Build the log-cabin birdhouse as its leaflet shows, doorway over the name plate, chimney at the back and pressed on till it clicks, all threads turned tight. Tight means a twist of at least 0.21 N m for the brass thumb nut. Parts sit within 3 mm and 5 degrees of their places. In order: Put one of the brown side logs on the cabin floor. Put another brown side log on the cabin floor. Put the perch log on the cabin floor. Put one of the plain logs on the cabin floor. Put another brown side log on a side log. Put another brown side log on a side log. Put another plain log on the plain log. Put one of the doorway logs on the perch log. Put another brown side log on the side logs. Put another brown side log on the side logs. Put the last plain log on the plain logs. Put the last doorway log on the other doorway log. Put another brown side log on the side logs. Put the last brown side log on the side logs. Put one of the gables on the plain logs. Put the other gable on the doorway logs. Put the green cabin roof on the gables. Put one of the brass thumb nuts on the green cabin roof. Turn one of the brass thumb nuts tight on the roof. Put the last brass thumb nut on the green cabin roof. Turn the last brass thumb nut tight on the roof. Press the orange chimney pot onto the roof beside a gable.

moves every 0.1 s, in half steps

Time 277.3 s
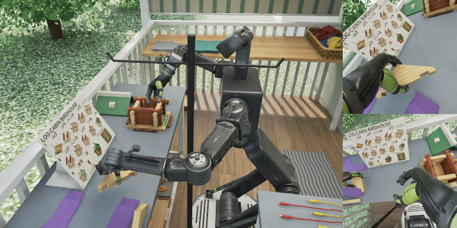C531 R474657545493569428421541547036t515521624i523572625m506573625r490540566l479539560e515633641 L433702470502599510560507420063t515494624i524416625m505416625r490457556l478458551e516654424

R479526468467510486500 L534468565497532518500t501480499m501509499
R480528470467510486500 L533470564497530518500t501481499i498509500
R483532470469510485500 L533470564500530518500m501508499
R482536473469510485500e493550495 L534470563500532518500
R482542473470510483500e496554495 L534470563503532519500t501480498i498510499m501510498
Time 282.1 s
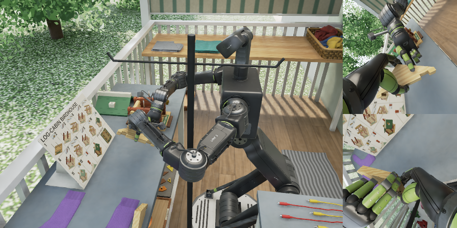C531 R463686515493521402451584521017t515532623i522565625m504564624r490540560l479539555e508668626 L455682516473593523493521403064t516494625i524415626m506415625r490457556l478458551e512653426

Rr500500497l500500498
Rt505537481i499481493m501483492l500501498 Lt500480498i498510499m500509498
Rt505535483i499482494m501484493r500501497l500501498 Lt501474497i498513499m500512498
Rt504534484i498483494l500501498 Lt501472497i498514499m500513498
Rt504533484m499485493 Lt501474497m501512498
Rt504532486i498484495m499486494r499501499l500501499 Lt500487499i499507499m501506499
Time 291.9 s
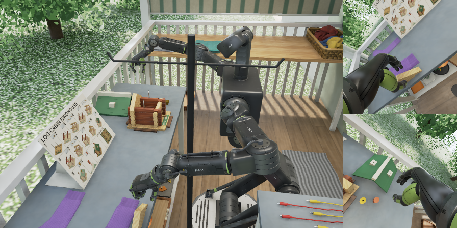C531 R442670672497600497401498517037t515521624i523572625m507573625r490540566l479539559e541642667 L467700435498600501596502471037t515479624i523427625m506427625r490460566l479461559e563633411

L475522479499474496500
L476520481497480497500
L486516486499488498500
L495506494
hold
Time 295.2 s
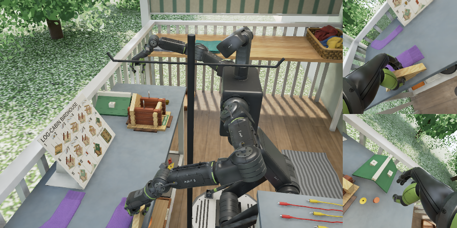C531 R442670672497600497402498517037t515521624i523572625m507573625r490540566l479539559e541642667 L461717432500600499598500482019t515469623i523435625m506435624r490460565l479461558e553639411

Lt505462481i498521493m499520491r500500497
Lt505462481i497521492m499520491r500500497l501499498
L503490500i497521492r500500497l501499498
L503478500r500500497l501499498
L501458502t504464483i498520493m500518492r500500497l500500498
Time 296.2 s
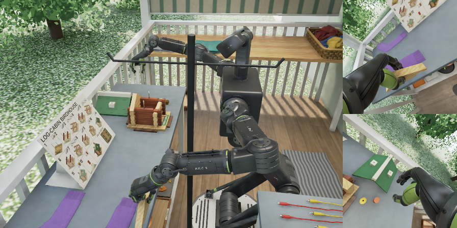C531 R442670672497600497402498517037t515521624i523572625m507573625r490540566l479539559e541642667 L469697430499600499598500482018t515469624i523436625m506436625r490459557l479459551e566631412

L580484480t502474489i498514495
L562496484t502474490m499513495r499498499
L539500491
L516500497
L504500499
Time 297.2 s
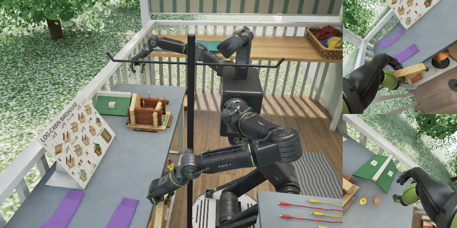C531 R441669671497600497401498516037t515521624i523572625m507573625r490540566l479539559e540642668 L485696426500600500598500483018t515469624i523436625m506436625r490457556l478458551e581625417

B498471527
B498462535
B498454541
Lt503472489 B498448548
Lt503473489i498513495m499513494 B498443553
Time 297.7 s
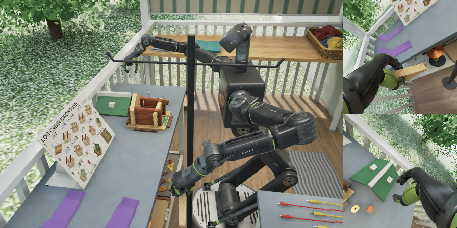C531 R428670673498600497400498502037t515521624i523572625m507573625r490540566l479539559e527642683 L506695436500600499600500497018t515469624i524436625m507436625r490457556l478458551e603625440

Lt503474490i498513496 B498439556
Lt503475490i498512496 B498436559
B498436560
B498438558
Lt502474490i498513496 B498439555
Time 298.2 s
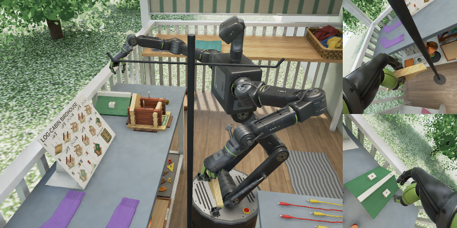C531 R408670670498600496402498480037t515521624i523572625m507573625r490540566l479539559e502642701 L537695457500600499598500519018t515469624i524436625m507436625r490457556l478458551e629625482

B499444551
B499451546
B498457540
B498465532
B498474524
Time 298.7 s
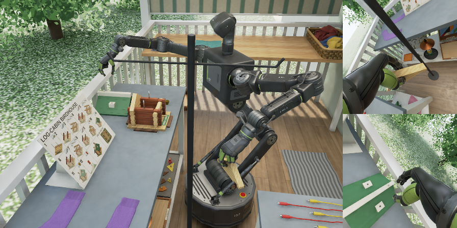C531 R393670666499600496407498464037t515521624i523572625m507573625r490540566l479539559e481642712 L555695477500600499594500535018t515469624i524436625m507436625r490457556l478458551e643625516

L502500496 B499484515
B500494506
hold
hold
hold
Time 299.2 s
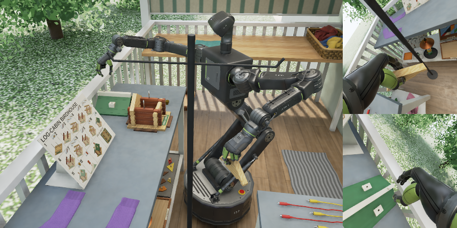C531 R391669663499600496408498461037t515521624i523572625m507573625r490540566l479539559e477642713 L558696479500600499593500537018t515469624i524436625m507436625r490457556l478458551e644625522

hold
hold
hold
hold
hold
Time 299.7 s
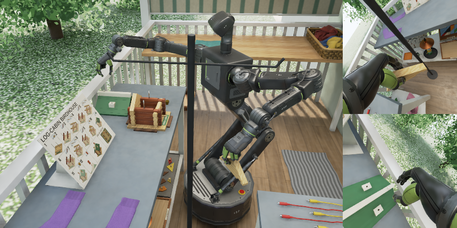C531 R391670664499600496408498461037t515521624i523572625m507573625r490540566l479539559e477642713 L558695479500600499593500537018t515469624i524436625m507436625r490457556l478458551e644625522

L500484503500502500500
L498466507
L491450518500506500500
L483444533500510500500
L468448555500512500500
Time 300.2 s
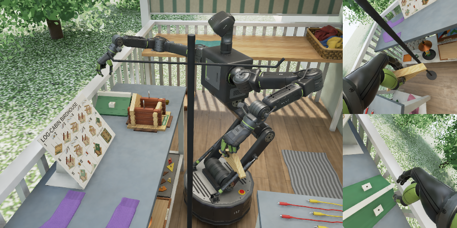C531 R391670664499600496408498461037t515521624i523572625m507573625r490540566l479539559e477642713 L556686483500600499594500533018t515469624i524436625m507436625r490457556l478458551e645624523

L455460574500514500500
L449476585500518500500
L447490589501520502500t503474490
L447496592501522502500
L447498592500522500500
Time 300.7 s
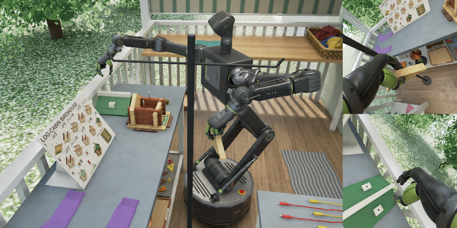C531 R391670664499600496408498461037t515521624i523572625m507573625r490540566l479539559e477642713 L542680506500600499599500516018t515469624i524436625m507436625r490457556l478458551e641624519

L447500589500522500500
L445500590503522500500
L445498590503520500500
L447500592501520502500
L448500591501518502500
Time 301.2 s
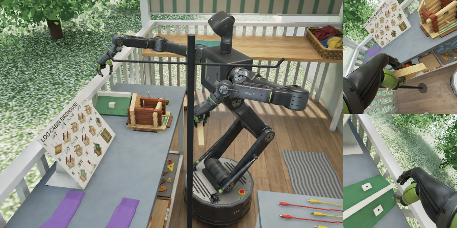C531 R391670664499600496408498461037t515521624i523572625m507573625r490540566l479539559e477642713 L527681531500600500600500496018t516469624i524436625m507436625r490457556l478458551e622639502

L448498591501516502500e349634454
L445498590501514502500e336608479
L445498593500512500500
L448498593e340548514
L448498593e349524528
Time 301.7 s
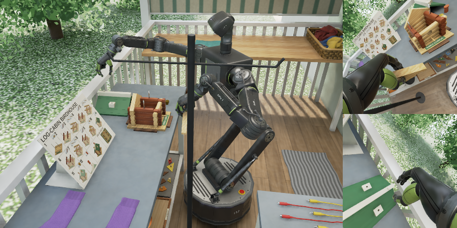C531 R391670664499600496408498461037t515521624i523572625m507573625r490540566l479539559e477642713 L511681556500600501599500485018t516469624i524436625m507436625r490457556l478458551e579665497

L449498592
L449500592
L448500591
L448498591
L450498589
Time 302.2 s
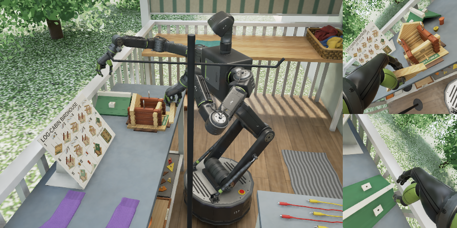C531 R391670664499600496408498461037t515521624i523572625m507573625r490540566l479539559e477642713 L496681581500600500599500485018t516469624i524436625m507436625r490457556l478458551e543668512

L450498589
L450498589
L451498588e435484575
L455498583e446460563
L458498574e457440549
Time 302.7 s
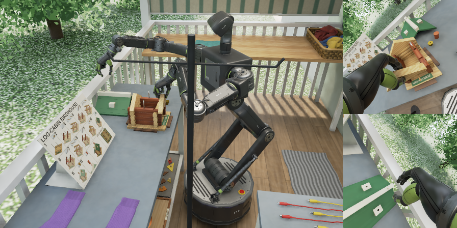C531 R391670664499600496408498461037t515521624i523572625m507573625r490540566l479539559e477642713 L482681606501600500599499485018t516469624i524436625m507436625r490457556l478458551e523663533

L467498557e470454539
L477496541
L488498520
hold
hold
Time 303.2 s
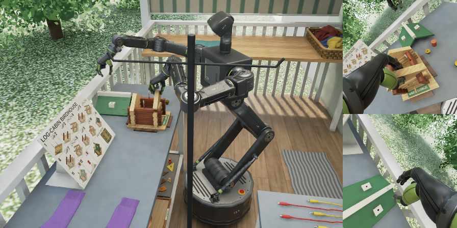C531 R391670664499600496408498461037t515521624i523572625m507573625r490540566l479539559e477642713 L475682616500600500599500485018t516469624i524436625m507436625r490457556l478458551e518656540

hold
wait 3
L503498497
hold
hold
hold
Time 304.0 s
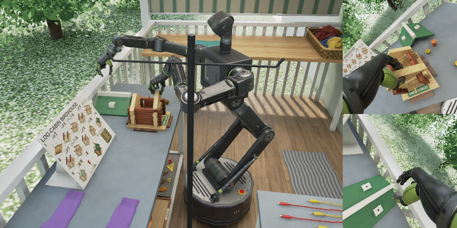C531 R391670664499600496408498461037t515521624i523572625m507573625r490540566l479539559e477642713 L476682615500600500599500485018t516469624i524436625m507436625r490457556l478458551e518657539

L504496492496504501500
L504494486494508502500
L505496491496506501500
hold
hold
hold
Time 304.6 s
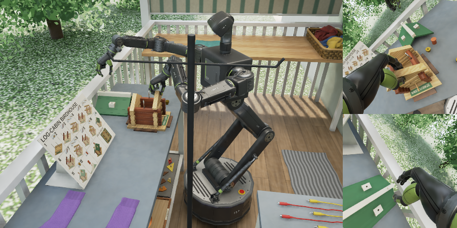C531 R391670664499600496408498461037t515521624i523572625m507573625r490540566l479539559e477642713 L476681614499600497598500481018t516469624i524436625m507436625r490457556l478458551e518656538

L502498499498500501500
L500500500
hold
L503502500
L504510499
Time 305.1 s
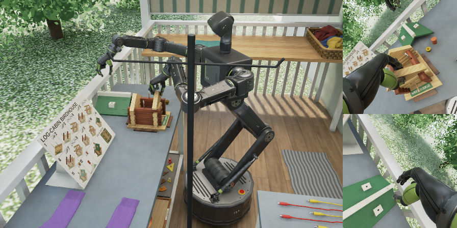C531 R391670664499600496408498461037t515521624i523572625m507573625r490540566l479539559e477642713 L476682614499600496598500481018t516469624i524436625m507436625r490457556l478458551e518656539

L504518499
L502522499
L502522499
L504516499
L504510499
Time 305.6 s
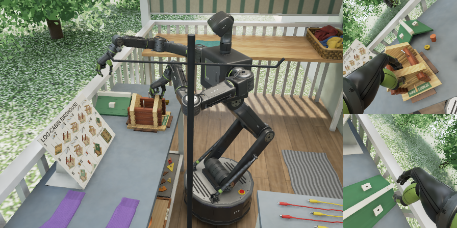C531 R391670664499600496408498461037t515521624i523572625m507573625r490540566l479539559e477642713 L476688614499600497598500481018t516469624i524436625m507436625r490457556l478458551e519660538

L502504499
L502504499500498500500
Lt504474489m498513494
L503504497500500500500
hold
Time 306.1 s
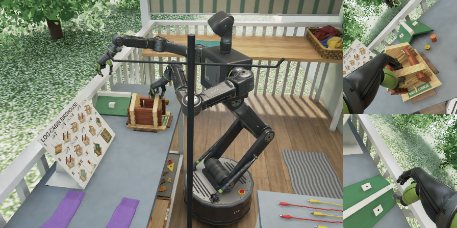C531 R391670664499600496408498461037t515521624i523572625m507573625r490540566l479539559e477642713 L476688614498600497598501481018t516469624i524436625m505436625r490457556l478458551e519660538

Ri501501500m499501500 Lt503478493i499510497m500511496
Lt501493498i500504499m500504499
Lt500501500i500499500m500499500
Lt500503500i500497500m500497500
Lt500504500i500495500m500495500
Lt500509500i500491500m501491500r500502504l500501502
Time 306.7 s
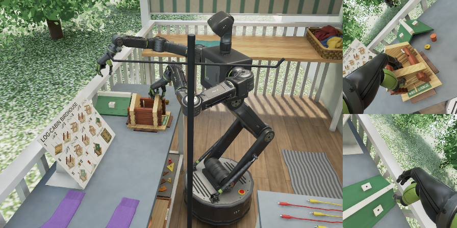C531 R391670664499600496408498461037t515521624i524573625m506574625r490540566l479539559e477642713 L475689614499600497598501482027t515473624i524432625m506432625r490457556l478459551e519660538

Li500494500m501494500r500501503l500502505
Lt500504500i500497500r500502507l500501504
L503494500
R506502498501496502500 L503482500r500500504l501500502
R509508495503490500500 L502468499r500500502
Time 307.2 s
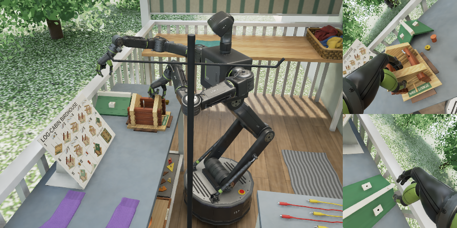C531 R391671664499600497409498459037t515521624i524573625m506574625r490540566l479539559e477642714 L476687614499600497598501482037t515479624i524427625m507427625r490459564l478460556e519660538

R512512493504484502500 L502448499r500500502l500500502
R514514491505476503500 L504434492l500500502
R515516490505470503500 L510456455
R515518490507466505500 L515490415r500500501e540500432
R514518488508466506500 L516518395e559518414
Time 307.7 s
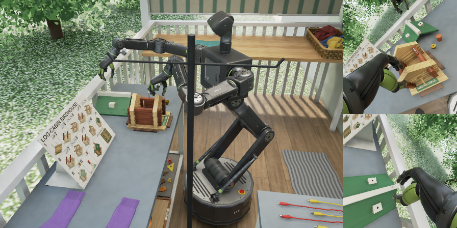C531 R394676662496600502422498437037t515521624i524573625m506574625r490540566l479539559e478645715 L477678602498600497598501482037t515479624i524427625m507427625r490460566l478460559e523655531

R515516490508464506500 L515530393l501501501e567526418
R515516493507464505500 L515536396
R515516496505464506500 L514538399
R515518493505464506500 L516538401
R515516493506464508500 L516536401
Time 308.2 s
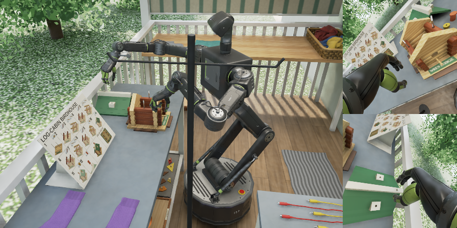C531 R397681660489599505449499414037t515521624i524573625m506574625r490540566l479539559e478648715 L481688573499600497598501482037t515479624i524427625m507427625r490460566l479461560e544662510

R515516493505464509500 L514534405
R516518491505466509500 L513532413
R515520493504468507500 L510526431
R515520493502470506500 L509518448
R515518493502476506500 L505508472
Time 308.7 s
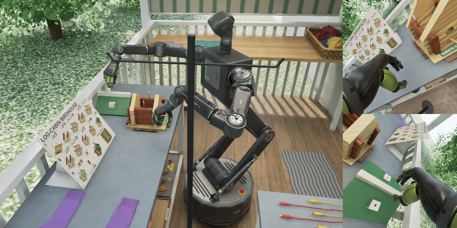C531 R400687658480598504477499403037t515521624i524573625m506574625r490540566l479539559e478652715 L483696554499600497598501482037t515479624i524427625m507427625r490460566l479461560e563665501

R513516494501484504500e503504503
R510510497501492502500e501500502
R504500499e499496498
Re496498495
hold
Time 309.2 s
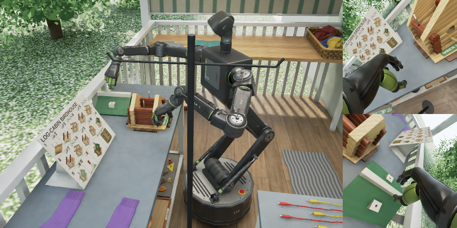C531 R401689658478598504483500401037t515521624i524573625m506574625r490540566l479539559e478652716 L483696554499600497598501482037t515479624i524427625m507427625r490460566l479461560e564665501

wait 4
R503496497
hold
hold
hold
R504510499500498500500
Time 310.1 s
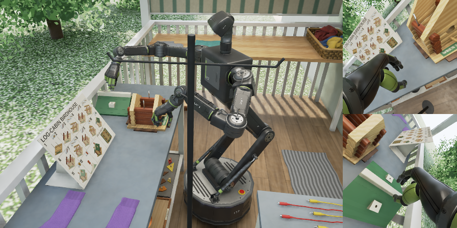C531 R401689657478598504483500401037t515521624i524573625m506574625r490540566l479539559e478652715 L483696554499600497598501482037t515479624i524427625m507427625r490460566l479461560e564665501

R507524499501496502500
R504534499
R503536500
R503534500
R503528500
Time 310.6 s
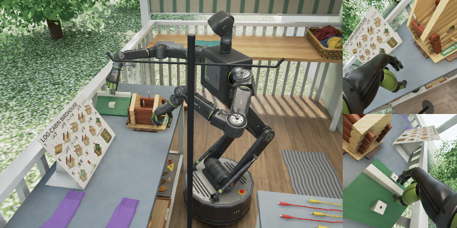C531 R402698657478597504485500401037t515521624i524573625m506574625r490540566l479539559e479656716 L483696554499600497598501482037t515479624i524427625m507427625r490460566l479461560e564665501

R502520499
R503514500
R503506500
hold
hold
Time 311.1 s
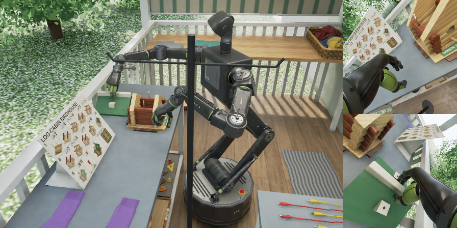C531 R402702657478597504485500401037t515521624i524573625m506574625r490540566l479539559e479657716 L483696554499600497598501482037t515479624i524427625m507427625r490460566l479461560e564665501

Rt500512500i500488500m500488500
hold
Rt500509500i499491500m500491500
Rt501509497i499496498m500496497r500500499l500500499
Rt502524490i498489495m500490494r500500497l500500498
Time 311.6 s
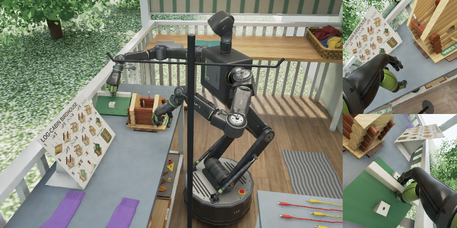C531 R402702657478597504485500401018t515531624i524564625m506564625r490540565l479539559e479657716 L483696554499600497598501482037t515479624i524427625m507427625r490460566l479461560e564665501

Rt505537481i497482492m499484491l500500497
Rt505537480i497481492m499483491r500500497
Rt505538480i497479492m499481491r500500497l501501497
R503486497m500480491r500500497
R503472497r500500497l501501498
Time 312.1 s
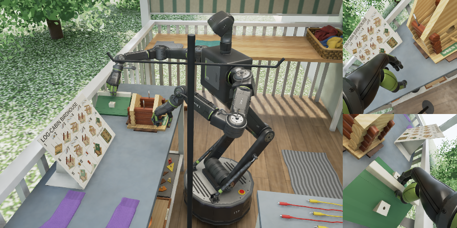C531 R402701657478597504485500401015t515533623i525564625m506564625r490540561l479540555e479657716 L483696554499600497598501482037t515479624i524427625m507427625r490460566l479461560e564665501

R503452497t505537481r500500497l500500498
R503430497t504535482i496480492m498481491l500500498
R505412488t504533484i496482493m498482492r500501498l500500498
R510400471t504532485m499483492r500501498l500501498e490460485
R517402452t504531486i497483494m500484493e485460476
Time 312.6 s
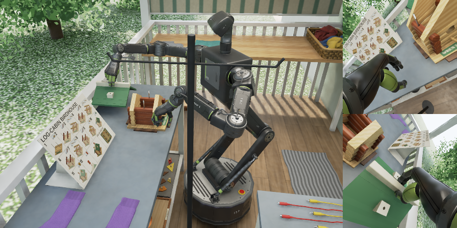C531 R403680654478597504484500401015t515533623i523564625m506563625r491541557l479541552e478650715 L483696554499600497598501482037t515479624i524427625m507427625r490460566l479461560e564665501

R523412434i498483494m499485493r499501499l500501499e484462469
R527426420499500498500t503530486
R528436412t503530487r499502499
R532442408
R541444408
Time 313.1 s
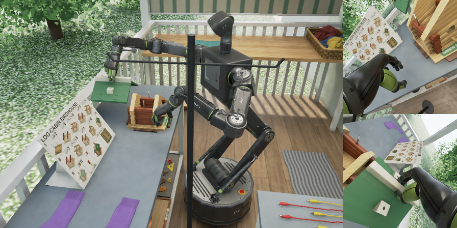C531 R410663631478598504484500401016t515532624i524564625m505563625r490543556l478541551e473642704 L483696554499600497598501482037t515479624i524427625m507427625r490460566l479461560e564665501

R554450415
R570458425e497476481
R586466441e502478496
R599474459e506486510
R606486474499500498500e508492519
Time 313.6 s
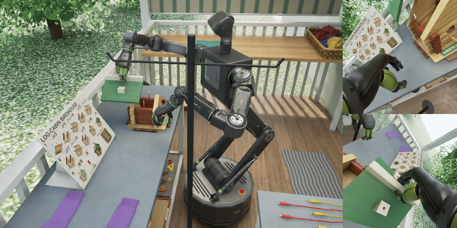C531 R435654614477597503484500401016t515532624i524563625m505563625r490543556l478541551e473636702 L483696554499600497598501482037t515479624i524427625m507427625r490460566l479461560e564665501

R609494484e508492519
R604504491500500497500e508496519
R599514493
R577522495
R551528499
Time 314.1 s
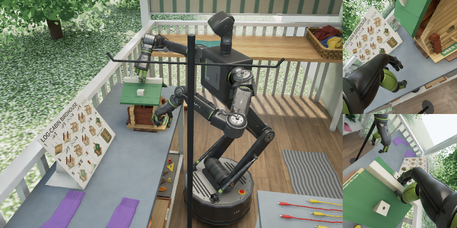C531 R457659612478597503484500401016t515532624i524563625m505563625r490543556l478541551e474636706 L483696554498600497598501482037t515479624i524427625m507427625r490460566l479461560e563666501

R527526501
R511512501
R503500500
hold
hold
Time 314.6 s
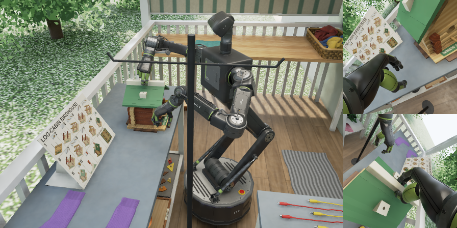C531 R459662612478598503484500401016t515532624i524563625m505563625r490543556l478541551e475637707 L483696554499600497598501482037t515479624i524427625m507427625r490460566l479461560e563666501

R500500500t502530486
R497508500498498501500
R497518500
R500524503
R501522502t503531486
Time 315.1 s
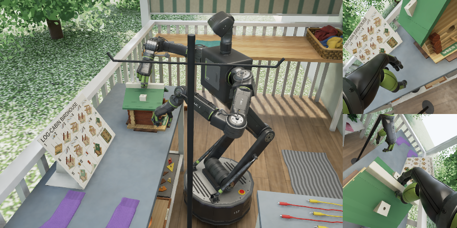C531 R458667612478597503484499401016t515533623i524563625m505563625r490543556l478541551e475639708 L483696554499600497598501482037t515479624i524427625m507427625r490460566l479461560e563666501

R503518500
R503510500
R503500500
hold
hold
R504496502
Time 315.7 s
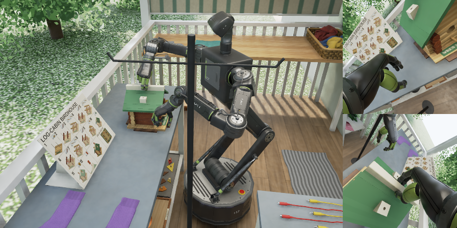C531 R458669612478597503484499401016t515533623i524563625m505564625r490543556l478541551e475641708 L483696554499600497598501482037t515479624i524427625m507427625r490460566l479461560e563666501

R504498502500502503500
hold
R503500500
R503512500
R503524500
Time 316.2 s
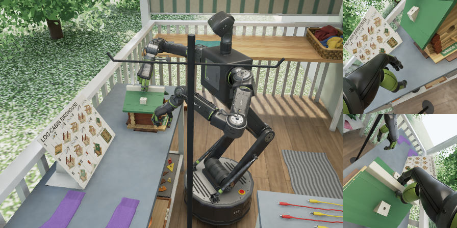C531 R458672612477597503484499401016t515533623i524563625m505564625r490543556l478541551e475642709 L483696554499600497598501482037t515479624i524427625m507427625r490460566l479461560e563666501

R501524502
R503516503
R504508502
hold
R503498500
hold
R503500500t502524490i498487495m500488495
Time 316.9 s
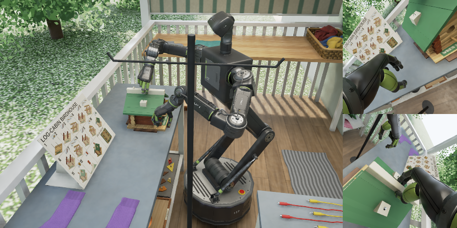C531 R458676612477597503483499401016t514532623i524563625m505563625r490543556l478541551e475644709 L483696554499600497598501482037t515479624i524427625m507427625r490460566l479461560e563666501

Rt500508498i499495499m500496499
Rt500499500i500501500m500501500
Rt500497500i500503500m500503500
Rt500496500i500505500m500505500
Rt501487500i500513500m500513500r500500503l500500503
Ri500509500m501509500r500499504l500499503
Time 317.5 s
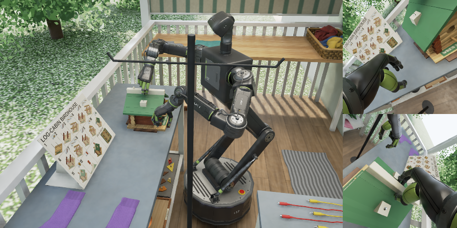C531 R458676612477597503484499401035t515523624i524573625m505573625r490543558l478541552e475644709 L483696554499600497598501482037t515479624i524427625m507427625r490460566l479461560e563666501

Rt501492500r500498507l501498506
Rl500499504
Rr500500503
R501496502r500500502l500500502
R501484502r500500502e500486497
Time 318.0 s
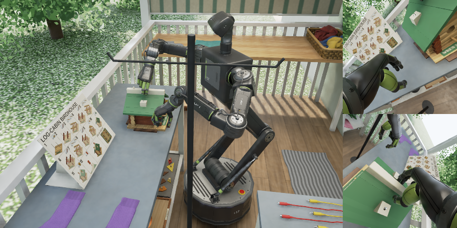C531 R458675612477597503484499401042t515518624i524575625m506576625r490541564l478540558e475644709 L483696554499600497598501482037t515479624i524427625m507427625r490460566l479461560e563666501

R501470502
R501450502500498500500l501500501
R505438506499494498500r500499501
R519450531499486496500
R533478558500476494500
